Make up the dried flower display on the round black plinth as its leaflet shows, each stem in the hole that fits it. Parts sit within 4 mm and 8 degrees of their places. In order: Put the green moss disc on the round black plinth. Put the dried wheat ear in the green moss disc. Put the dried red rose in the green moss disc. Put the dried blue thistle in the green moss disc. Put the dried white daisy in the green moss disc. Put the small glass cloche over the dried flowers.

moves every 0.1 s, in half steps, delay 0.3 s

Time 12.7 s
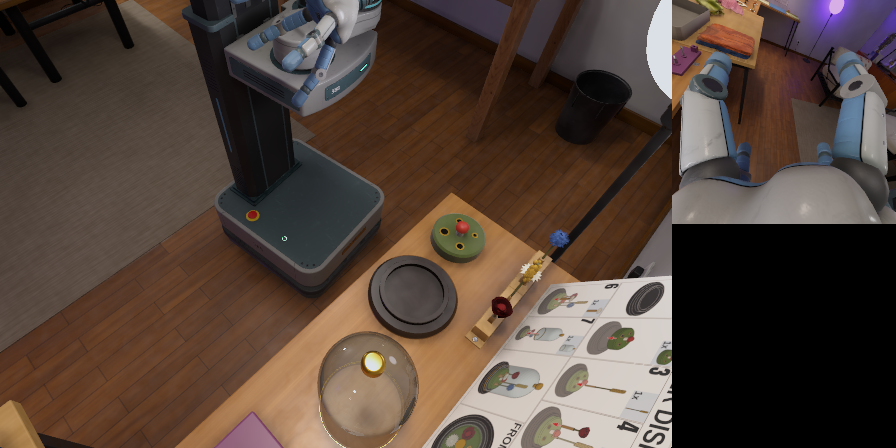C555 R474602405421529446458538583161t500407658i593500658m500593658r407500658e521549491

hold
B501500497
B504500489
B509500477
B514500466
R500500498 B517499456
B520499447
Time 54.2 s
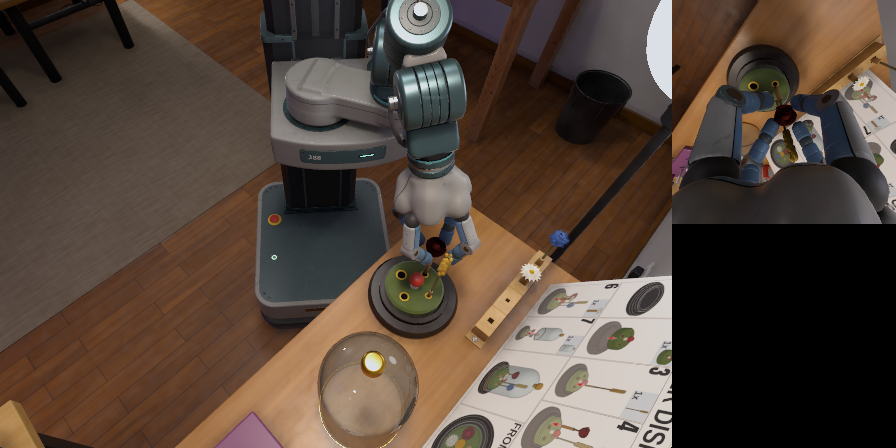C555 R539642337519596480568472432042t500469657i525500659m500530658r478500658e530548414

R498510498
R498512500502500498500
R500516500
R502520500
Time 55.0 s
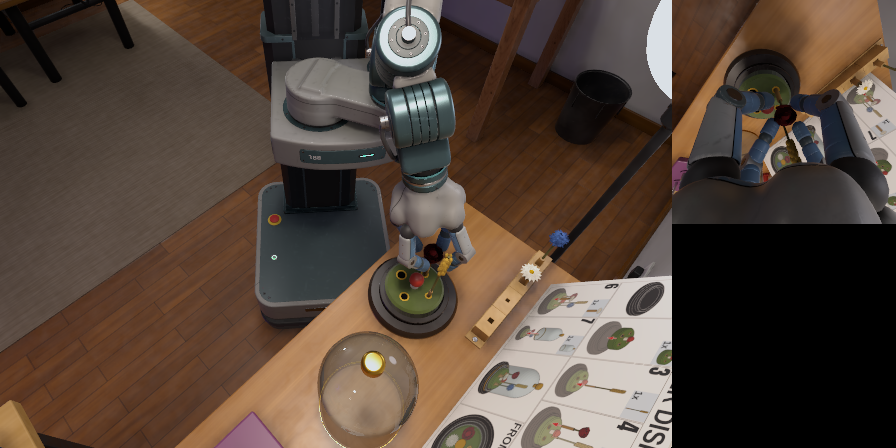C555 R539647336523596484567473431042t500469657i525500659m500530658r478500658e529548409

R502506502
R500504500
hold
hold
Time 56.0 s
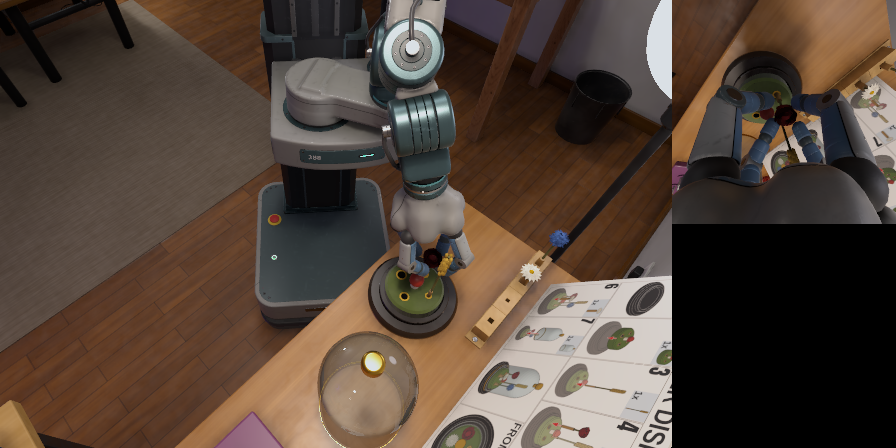C555 R540650336522596484568473431042t500469657i527500659m500530658r477500658e529549407

Ri502500499r497500499
Rr496500500
Ri501500499
hold
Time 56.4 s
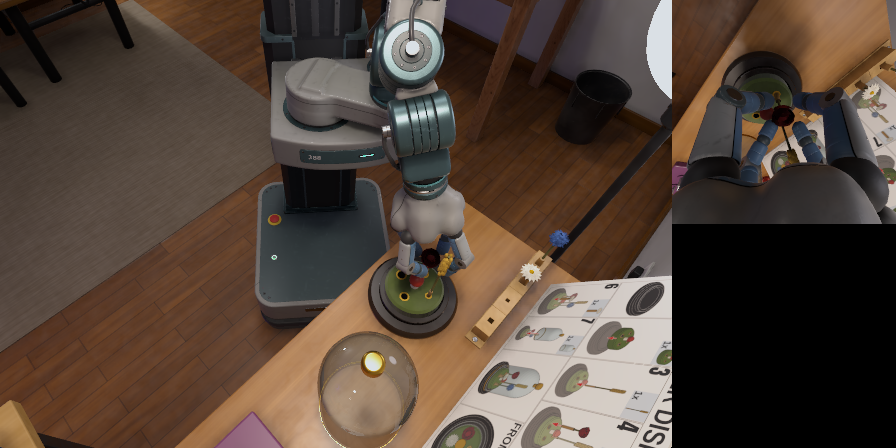C555 R540650336522596484568473431042t500469657i529500659m500530658r474500657e529549407

hold
R498484502r499500500
R500466508
R511454520498500498500
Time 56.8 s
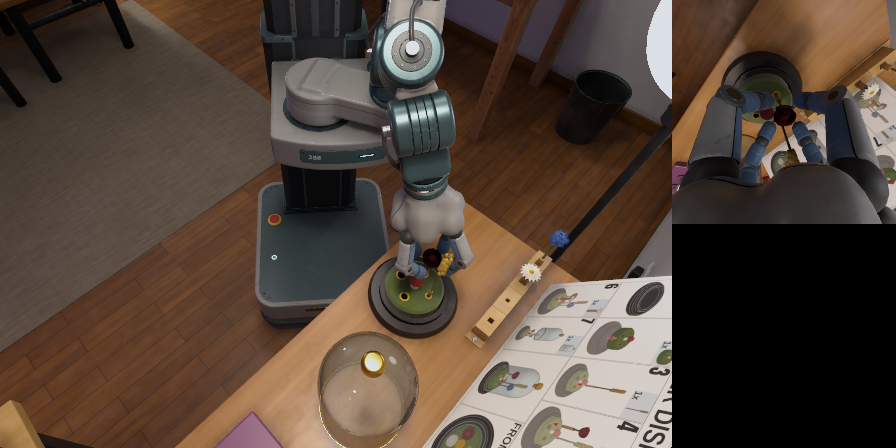C555 R540650336522596484568473431042t500469657i531500658m500530658r470500657e529549407

R529450533494500496500
R554448546490500494500
R576450553488500492500
R590460548486500489500
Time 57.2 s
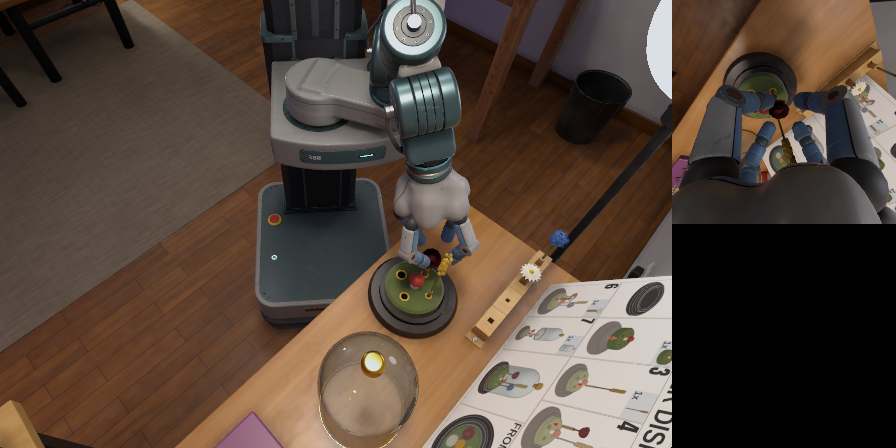C555 R541643339523596483567472432042t500469657i531500658m500530658r470500657e530548412

R598470538487500487500
R605482526487500487500e502498544
R609490517487500487500
R600498508488500490500
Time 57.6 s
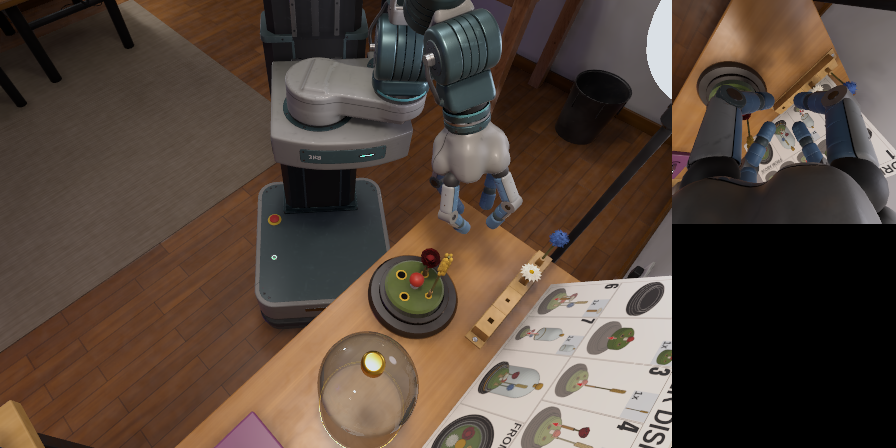C555 R557634349528592474565461434042t500469657i531500658m500530658r470500657e532548430

R584502498490500494500
R560506495494500496500
R538506498496500498500
R518504495
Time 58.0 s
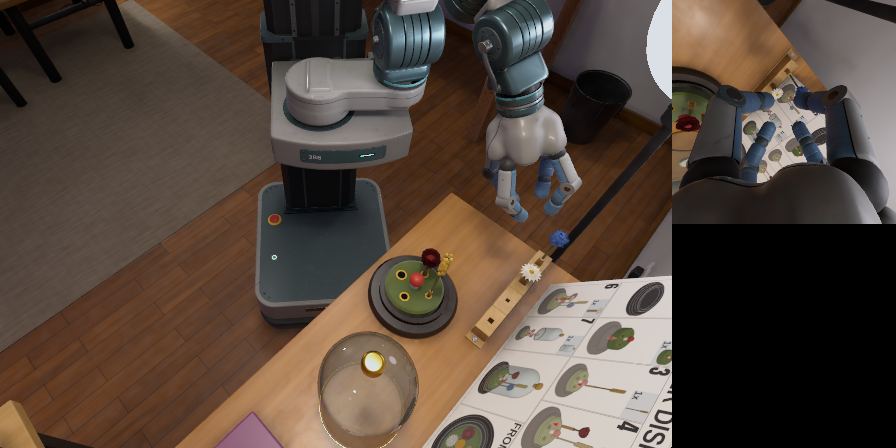C555 R579632351535587466561451438042t500469657i531500658m500530658r470500657e533548436

R510504498
hold
hold
hold
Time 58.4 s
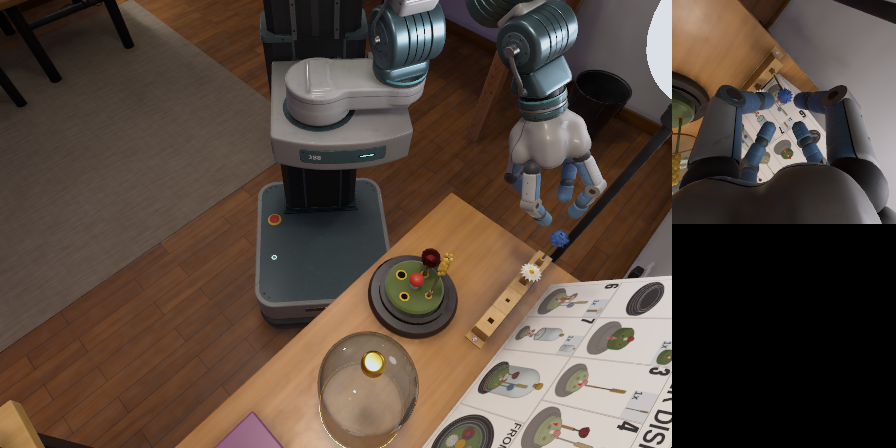C555 R587633351536586464561449439042t500469657i531500658m500530658r470500657e534548433

hold
R508520490
R517540481
R521550477
R519546481
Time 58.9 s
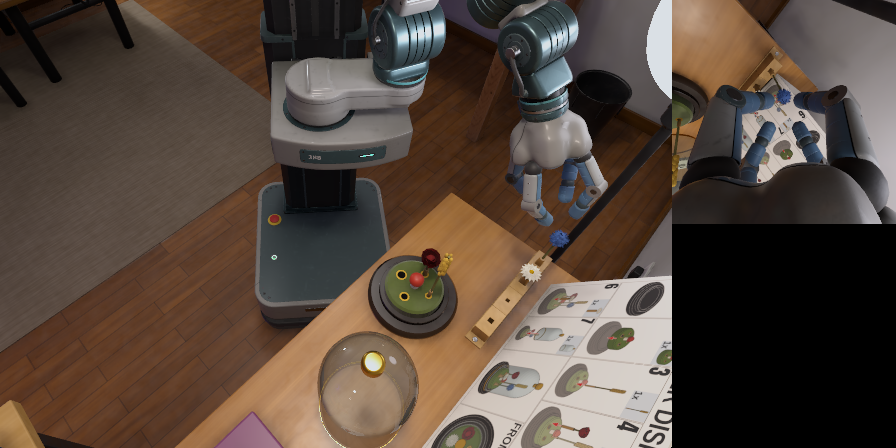C555 R587633351536586464561449439042t500469657i531500658m500530658r470500657e534548433

R515536485
R510526488
R506514494
R502506498
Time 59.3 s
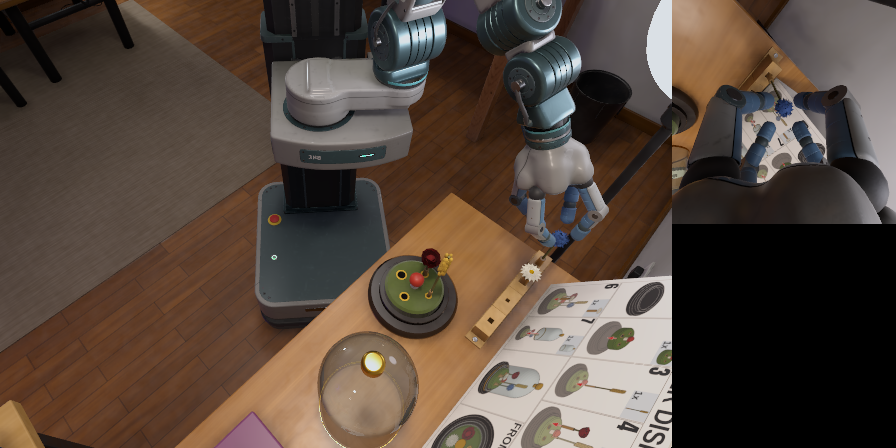C555 R591643346536586464561449439042t500469657i531500658m500530658r470500657e538549424

R500504498
R500502500
hold
hold
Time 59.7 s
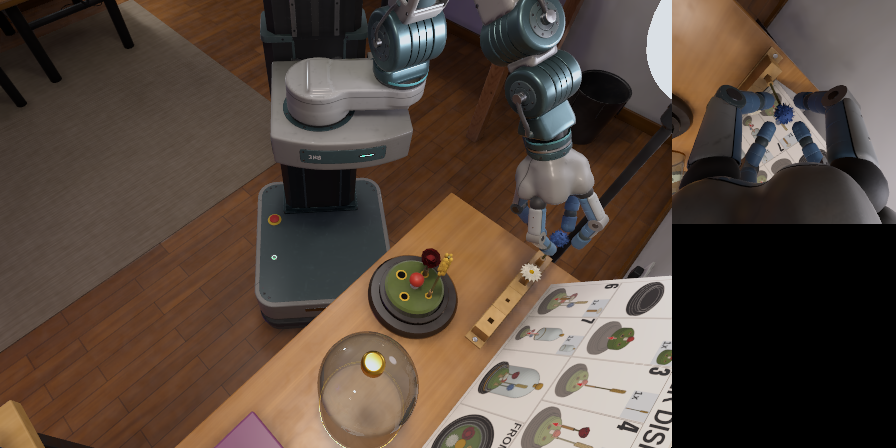C555 R592646345536586464561449439042t500469657i531500658m500530658r470500657e540549421

hold
Ri497500501r503500501
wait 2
Ri496500500r503500500
Ri496500500r503500500
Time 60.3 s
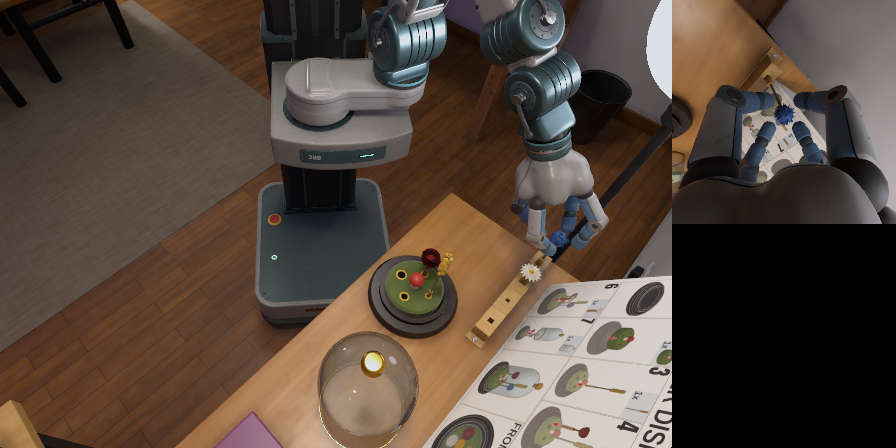C555 R592646345536586464561449439042t500469657i530500658m500530658r470500657e540549421

Ri495500499r504500500
Ri495500499r504500500
Ri495500499r504500499
Ri495500499r505500499
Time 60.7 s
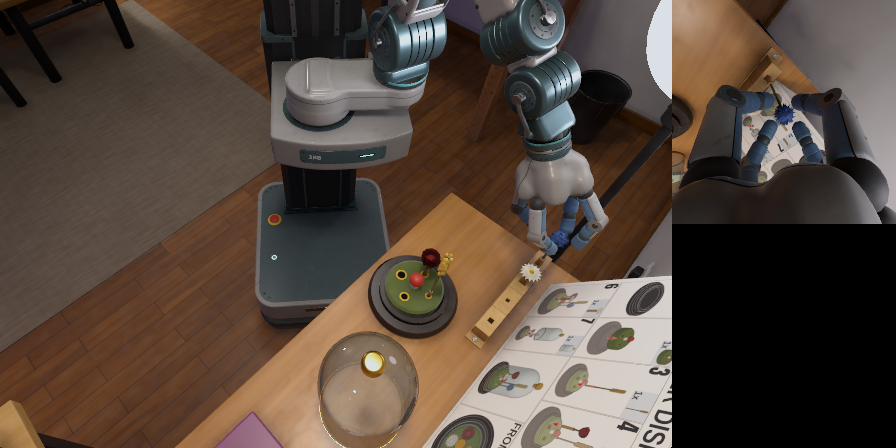C555 R592646345536586464561449439042t500469657i526500659m500530658r474500658e540549421

Ri495500499r505500499
Ri495500498
Ri494500498
hold
R500492500
